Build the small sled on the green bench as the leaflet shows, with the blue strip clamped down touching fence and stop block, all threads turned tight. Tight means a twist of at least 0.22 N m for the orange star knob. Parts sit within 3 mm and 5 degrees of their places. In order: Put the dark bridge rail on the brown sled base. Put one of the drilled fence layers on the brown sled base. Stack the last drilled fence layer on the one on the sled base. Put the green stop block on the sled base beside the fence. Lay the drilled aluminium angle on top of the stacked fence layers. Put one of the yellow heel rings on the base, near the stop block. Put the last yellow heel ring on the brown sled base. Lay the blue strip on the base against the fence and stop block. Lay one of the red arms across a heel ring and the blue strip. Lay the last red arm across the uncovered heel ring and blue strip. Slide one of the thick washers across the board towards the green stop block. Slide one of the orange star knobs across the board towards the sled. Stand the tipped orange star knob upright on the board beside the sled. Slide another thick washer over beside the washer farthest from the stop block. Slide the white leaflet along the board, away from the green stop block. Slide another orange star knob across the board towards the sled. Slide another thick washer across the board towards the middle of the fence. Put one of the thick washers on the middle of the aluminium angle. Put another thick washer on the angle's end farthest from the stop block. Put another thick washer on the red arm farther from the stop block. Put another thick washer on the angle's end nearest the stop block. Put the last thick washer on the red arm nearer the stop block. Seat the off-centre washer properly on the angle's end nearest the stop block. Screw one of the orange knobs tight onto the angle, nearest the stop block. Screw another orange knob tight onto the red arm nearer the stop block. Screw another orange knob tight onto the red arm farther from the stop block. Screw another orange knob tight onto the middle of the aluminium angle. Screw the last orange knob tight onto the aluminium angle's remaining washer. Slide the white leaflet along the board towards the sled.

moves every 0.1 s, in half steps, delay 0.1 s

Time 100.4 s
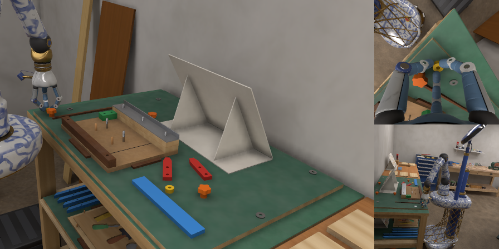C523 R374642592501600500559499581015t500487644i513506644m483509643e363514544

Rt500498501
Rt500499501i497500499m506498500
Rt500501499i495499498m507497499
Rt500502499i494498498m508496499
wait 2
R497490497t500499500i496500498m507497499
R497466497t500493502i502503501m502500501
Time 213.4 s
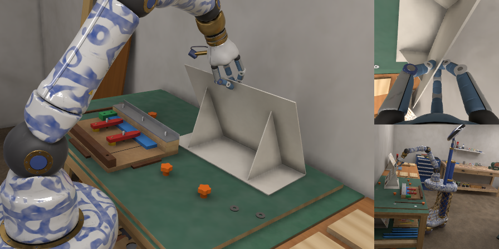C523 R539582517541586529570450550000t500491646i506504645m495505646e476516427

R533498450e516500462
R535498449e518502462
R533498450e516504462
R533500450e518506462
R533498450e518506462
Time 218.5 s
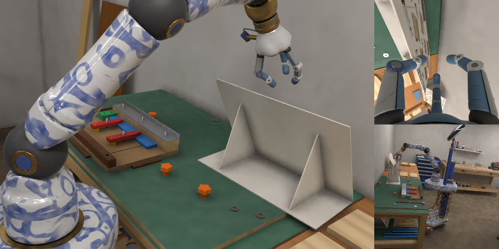C523 R569567490547585524588452501048t500468647i527516647m472516647e489522411

R558504543532568501500
R555510540534566500500
R552518538533564498500
R547532536531556497500
R547562536520534497500
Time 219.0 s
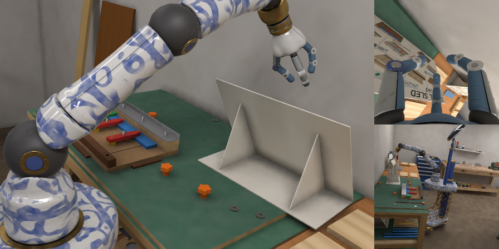C523 R584569501556582516570465438048t500468647i527516647m472516647e496534431

R546590532
R538608529
R530614525
R527614520
R526610518
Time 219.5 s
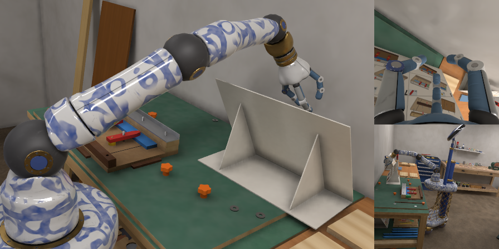C523 R594592509558580514559470425048t500468647i527516647m472516647e502549441

R520588514
R512562510
R507532506
R503512503
hold
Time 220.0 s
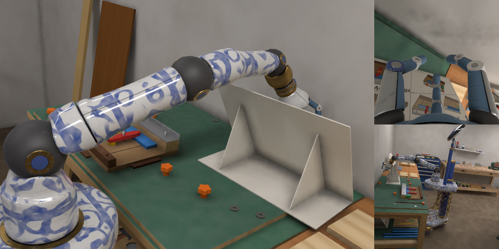C523 R598612513559580514559470425048t500468647i527516647m472516647e505560444

hold
hold
B500505500
B500513500
B500523500
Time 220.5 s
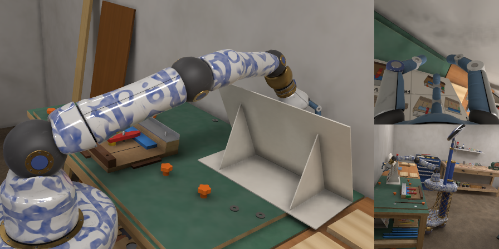C523 R598612513559580515559470425048t500468647i527516647m472516647e505560445

B501532500
B501539500
B500545500
B500551500
B501554500
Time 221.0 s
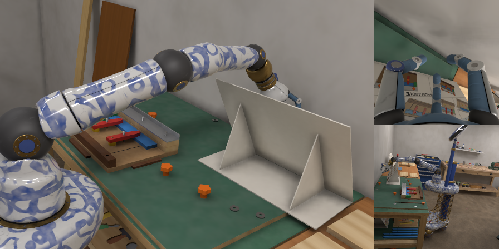C523 R586612530559580515559470425048t500468647i527516647m472516647e494560459

B501555500
B501555500
B501552500
B500548500
B500542500
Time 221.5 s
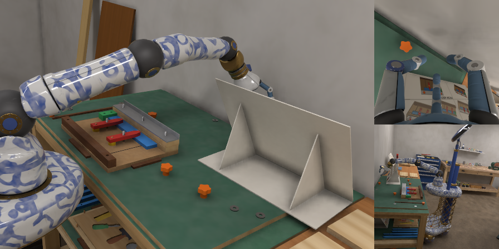C523 R568612553559580514559470425048t500468647i527516647m472516647e477560482

B501535500
B501527500
B500518500
hold
hold
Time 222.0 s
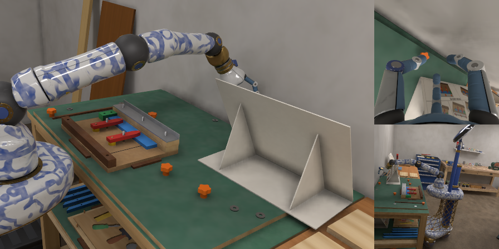C523 R559612565559580514559470425048t500468647i527516647m472516647e467560496

R501500497500500500500
hold
hold
R502500499
hold
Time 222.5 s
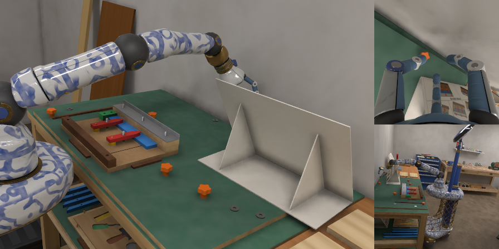C523 R559612564559580514559470425048t500468647i527516647m472516647e466560496

hold
R500518500
R499540498
R499558498
R497566499
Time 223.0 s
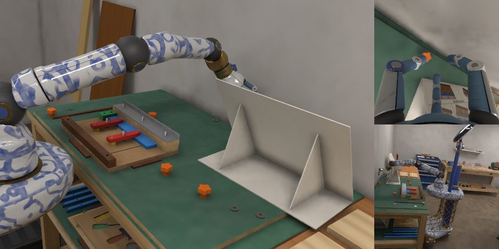C523 R559618564559580514559470425048t500468647i527516647m472516647e467561496

R498556501
R500536500
R497518499
hold
hold
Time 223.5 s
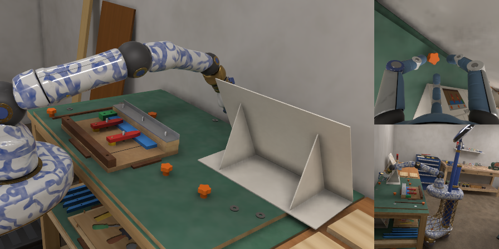C523 R559629564559580514559470425048t500468647i527516647m472516647e469565495

hold
hold
R514512503
R525524506
R524536506
R516536503
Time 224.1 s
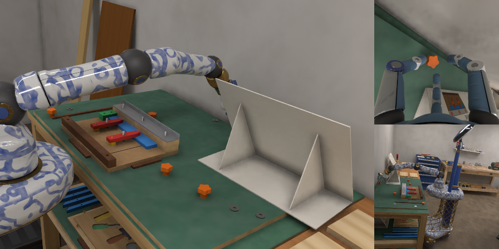C523 R562632565558580514559470425048t500468647i527516647m472516647e469570498

R510534503
R503532503499500498500
R500520500
hold
hold
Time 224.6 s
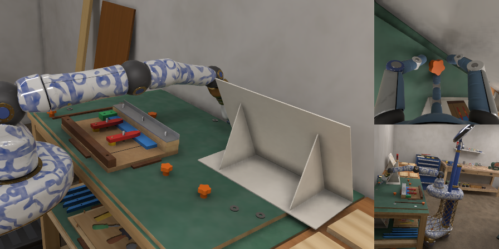C523 R564640565559579514559469425048t500468647i527516647m472516647e468579501

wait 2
R500502500
R500506500
R500508500
R500506500
R500498500
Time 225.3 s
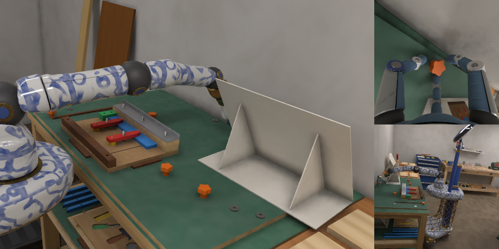C523 R564641565559579514559469425048t500469646i527516647m472516647e469579501

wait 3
R500500500
hold
Rt500504500i496498500m505497500
Rt500505500
R500500500t500502500i498499500m502499500
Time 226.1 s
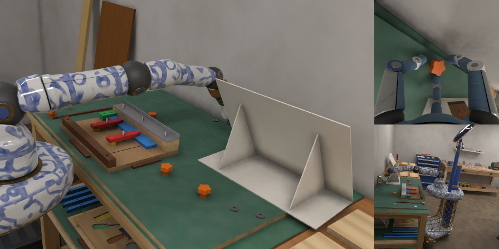C523 R564640565559579514559469425048t500468647i527516647m472516647e468579501

Rt500504499i495497498m505497498
R500500500t500501500i499499500m501499500
R500502500t500503500i496498499m504498499
Rt500502499i497498499m504498499
R497502499t500500501i501500500m499501500
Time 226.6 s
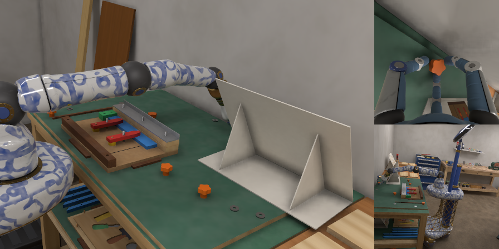C523 R564641565559579514559469425036t500474646i523513646m478513646e468579501

R496502499
R493500498t500499501i502501501
R490500497t500498500
R492502496
R497502499500500500500
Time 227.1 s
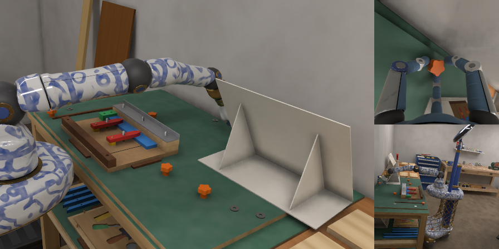C523 R563641565559579514559469425036t500475647i523513646m477513646e469576499

hold
Rt500498501
R492500501t500497501
R473500497
R454500491
